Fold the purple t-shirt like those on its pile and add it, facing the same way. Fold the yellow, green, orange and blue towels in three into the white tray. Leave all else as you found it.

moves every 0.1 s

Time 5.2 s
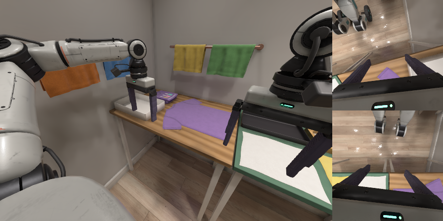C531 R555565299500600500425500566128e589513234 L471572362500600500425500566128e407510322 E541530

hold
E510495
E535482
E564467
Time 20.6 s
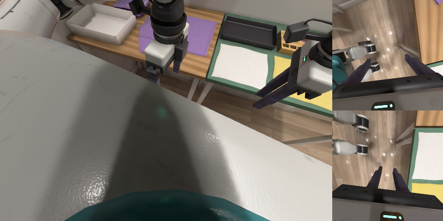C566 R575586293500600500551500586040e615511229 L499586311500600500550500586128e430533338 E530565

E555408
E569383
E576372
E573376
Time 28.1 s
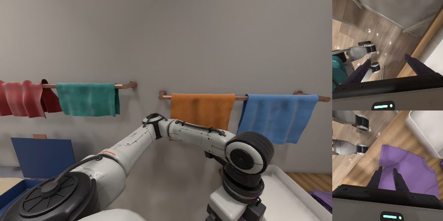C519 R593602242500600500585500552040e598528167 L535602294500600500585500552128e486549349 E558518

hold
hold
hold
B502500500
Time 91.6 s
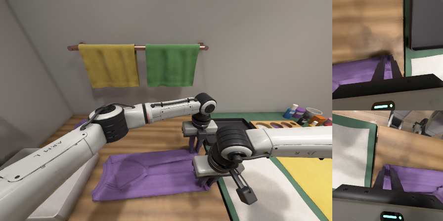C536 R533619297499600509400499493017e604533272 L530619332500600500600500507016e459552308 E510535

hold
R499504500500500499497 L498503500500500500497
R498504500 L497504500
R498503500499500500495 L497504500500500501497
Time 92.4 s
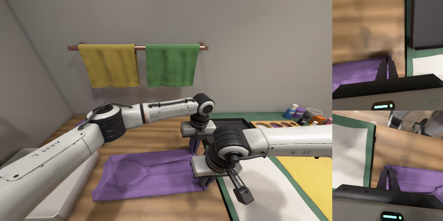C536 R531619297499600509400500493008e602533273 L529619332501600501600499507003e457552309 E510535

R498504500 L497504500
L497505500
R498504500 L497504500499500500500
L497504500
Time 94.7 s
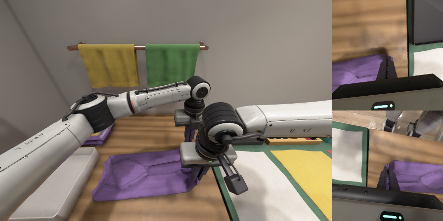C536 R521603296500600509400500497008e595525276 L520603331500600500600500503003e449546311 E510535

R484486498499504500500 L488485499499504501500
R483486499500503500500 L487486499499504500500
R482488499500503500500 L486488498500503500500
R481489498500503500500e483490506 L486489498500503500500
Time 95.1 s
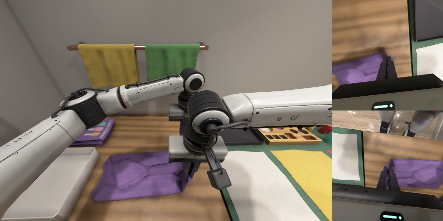C536 R513597296500600509400500502008e588522280 L514597331500600500600500498003e444543312 E510535

R482490498500503500500e483490505 L487490499500503500500
R482492499500503501500e483493505 L486491499500503501500
R483493499500503501500 L486493499500503501500
R485494499 L488494499
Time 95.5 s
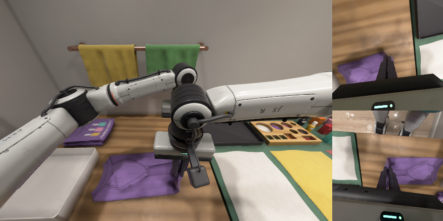C536 R506593295500600509400500507008e581519282 L508594330499600501600501494003e438542312 E510535

R491497499500501500500 L493497499499501500500
hold
R500500500
hold
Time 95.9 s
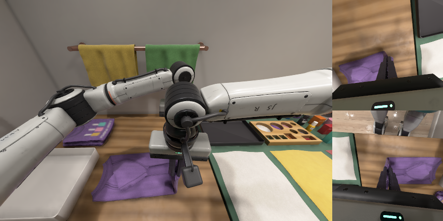C536 R504593295500600509400500507008e578518283 L507593330499600500600501493003e437542312 E510535

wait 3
B500500501
B500500509
B500500525
L499500500 B500500541
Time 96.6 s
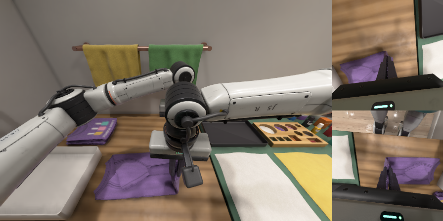C536 R504593295500600509400499507008e578518283 L507593330499600500600501493003e436542312 E510535

L498500500 B500500554
R499500500 B500500562
B500500565
B500500563
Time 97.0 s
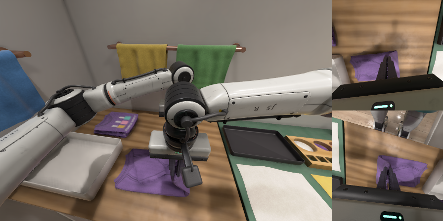C536 R504593295500600509400500507008e578518283 L507593330500600500600500493003e436542312 E510535

L500500500 B500500556
R500500500 B500500544
B500500529
L501500500 B500500512
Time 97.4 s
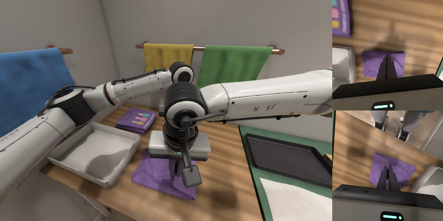C536 R504593295500600509400500507008e578518283 L507593330500600500600500493003e436542312 E510535

R501500500 L502500500
hold
hold
R500500500
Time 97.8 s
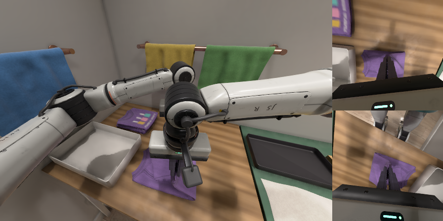C536 R504593295500600509400500507008e578518283 L508593330499600500600501493003e437542312 E510535

hold
hold
R493502501500501501500 L495502501500501499500
R485505503500503501500 L490504501500503498500
R482507503500503501500 L487506502500504498500
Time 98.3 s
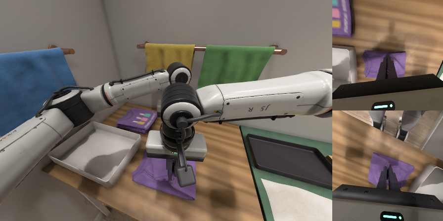C536 R501594296500600509400499509008e575519284 L505594330501600500600499491003e434543312 E510535

R481507504501504502500 L486508503499504498500
R481508504501504502500 L486509503499504497500
R480510504500504502500 L485510502500504497500
R479511504500504503500 L484511503500504497500
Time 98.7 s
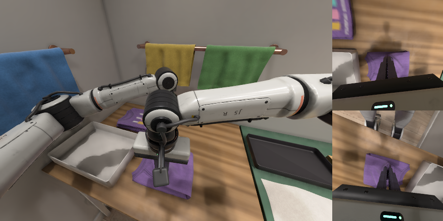C536 R493597297498600509401497515008e568521286 L500597332505600499599495485003e425546311 E510535

R480512505501504503500 L485512504499504497500
R481513505501504503500 L486513504499504497500
R482514505501504503500 L486513504499504497500
R482514505501504503500 L486514504499504497500
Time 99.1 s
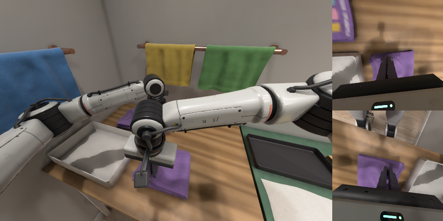C536 R485603299495599510403493521008e562525288 L493603333509600498597491479003e417551309 E510535

R484515504501504503500 L487515504500504497500
R485516504501503503500 L488516504500503497500
R487515504501502503500 L489516504499503497500
R488515504501502502500 L490515504499503497500
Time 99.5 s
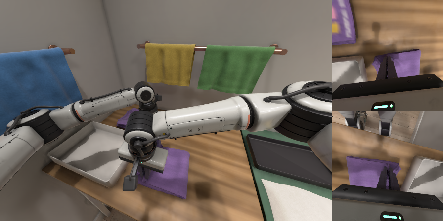C536 R477611302491599512404488527008e557529289 L487611335514599496595485473003e410555307 E510535

R490513503500503502500 L491513503500502497500
R494507501 L495507502
R499502500 L499502500500500500500
hold
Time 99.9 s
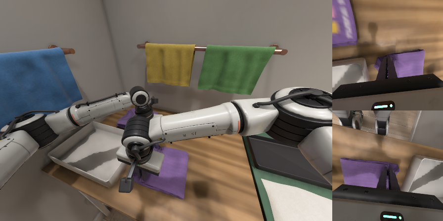C536 R474614302490599512405486529008e555532290 L484614336517598495594483471003e407557305 E510535

hold
hold
R499501501 L499502500
R498503501 L497503501
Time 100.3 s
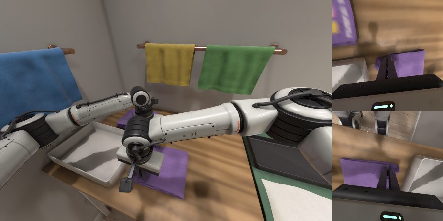C536 R474614303489599512405486529008e554532290 L484615336516599495594483471003e407557305 E510535

R497503500 L496504501
R497503500 L497503501
R498502501
L499501500
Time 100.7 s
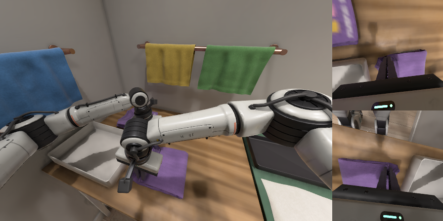C536 R473615303490599512405487529008e553533290 L483615337517598495594483471003e406557305 E510535

hold
hold
L500500500
hold
R500500500500500500512 L500500500500500500517
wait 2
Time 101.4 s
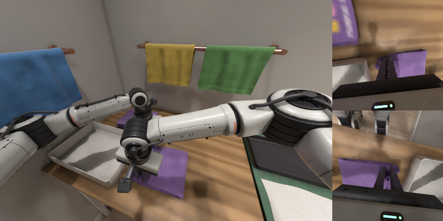C536 R473615303490599512405487529020e553533290 L483616336517598495594483471003e406557305 E510535

hold
hold
hold
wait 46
R499500500501500501500 L499500500500500501500
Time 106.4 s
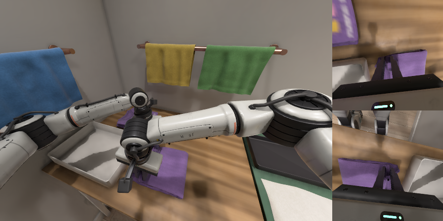C536 R473615303489599512405486529020e553533290 L483616336516599495594483471020e406557305 E510535

R497501501502500504500 L497500501501500504500
R494501502502500507503 L495501503502500507500
R491501503502500507500 L492501504502500507500
R488500504502500505500 L489501503501500506500
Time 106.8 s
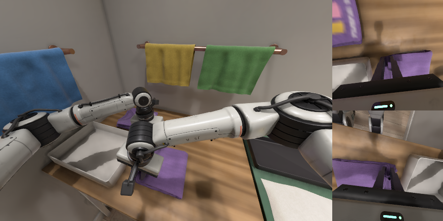C536 R470616304481597515407477529020e556534290 L480616338507600497595492471020e408556306 E510535

R485501504502500505500 L488501503501500505500
R484501505501500505500 L488500504502500504500
R487500505501500505500 L489500504502500504500
R491499503502500504500 L491499503501500503503
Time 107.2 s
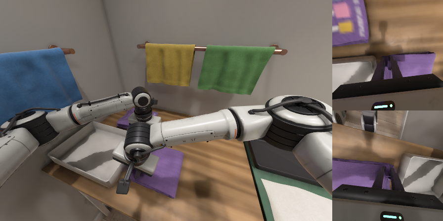C536 R464616306474595517409470528023e555536290 L475616339501600500596499471020e408555306 E510535

R495496501501500503500 L494496502500500502500e499492501
R497492501501500502500 L496492501e499492501
R498487501501500502500 L498488501
R499485501 L498486500
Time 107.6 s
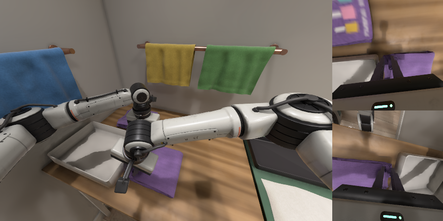C536 R462611306471594519410467528023e556535290 L474612340500600500596500471023e407552306 E510535

R499485500500500501500 L499484500
R499486500500500501500 L499485500
R500491500 L500491500
hold
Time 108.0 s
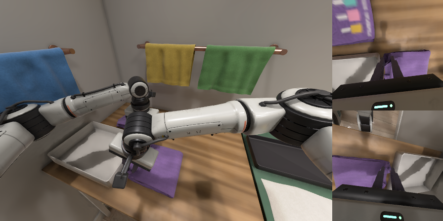C536 R462607306470594519410466527023e557532290 L473607340500600500596500471023e407550306 E510535

hold
hold
hold
hold
R509497496499502500503e509494499 L501498499
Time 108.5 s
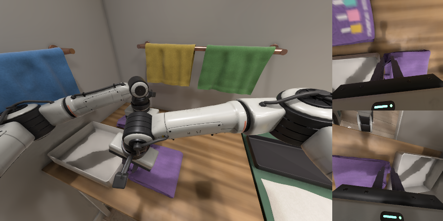C536 R462607306470594519410466528023e557532290 L473607340500600500596500471023e407550306 E510535

R519493493499504500500e518491498 L503495498500500501503
R524491493499505500500e522491497 L504492498499500501500
R525492492498505500500e522492496 L504493498499500501500
R526492492498505499500 L504493497499500501500
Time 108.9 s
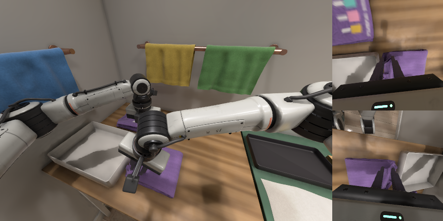C536 R472603303471594519412466534026e566528288 L475604339499600499596501471026e409548307 E510535

R527491492498505499500 L505493496
R528491491498506500500 L505493496499500501500
R528491491498506500500 L505493496
R529491491497506499503 L506493496499500501500e507491503
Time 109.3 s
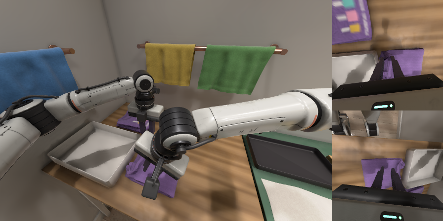C536 R484599299473594519416467543026e577525285 L477601337497600498596502471026e411547308 E510535

R531492491497507499500 L507493495499500501503e507489503
R532492492498507499500 L507494495499500502500e508490503
R532492492498506499500 L507495494e506493502
R533493491497507499500 L508495494499500501500e506494502
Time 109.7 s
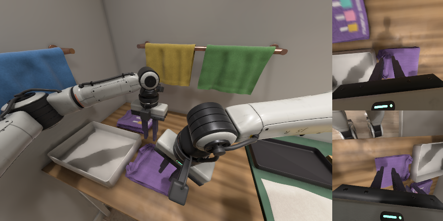C536 R499595295476595519420469552029e590523279 L480598335495600496596504471029e414543309 E510535

R533495491497507499500 L508496493499500501500
R534496492498507499500 L509498493499500502500
R534496492498507499500 L509499493
R535497493497508499503 L509499493499500502500
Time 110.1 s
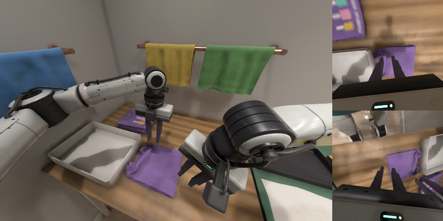C536 R512593291478596518426471561029e603522270 L483597332493600495595505471029e418542310 E510535

R535498493497510499504 L510499492499500503503e512486502
R535499494497510499500e525500474 L511500491498499503500e513485502
R536498496498510499505e524500472 L511500491498499503504e513491501
R536498498498510499500 L510501491499500503500e515493502
